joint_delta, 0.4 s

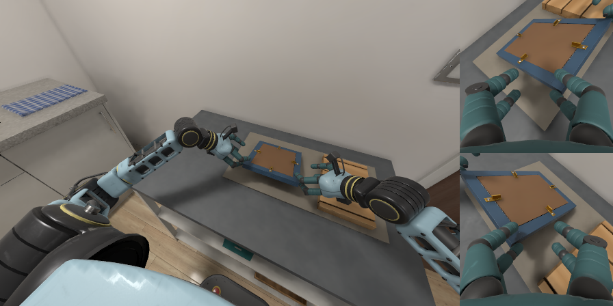R joints 43 48 -50 123 52 -58 97, 506 -61 112, 53 55 -65, 78 -61 11, 50, tips 19 -33 131, 19 33 131, -19 33 131, -19 -29 131. L joints 14 51 -14 124 66 -64 73, 503 172 113, 54 -54 -65, -77 -63 -11, 50, tips 19 33 131, 19 -33 131, -19 -33 131, -19 29 131. Torso joints 648. Base. Head 26 46. Camera 126 36 530, 62 30 -72, 44 -90 0

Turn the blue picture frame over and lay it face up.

R605491553552588380559501t500500500i500501500m500501500r500479500 L619520536553572384595499t500500500i500500500m500499500r500520500 B500500500
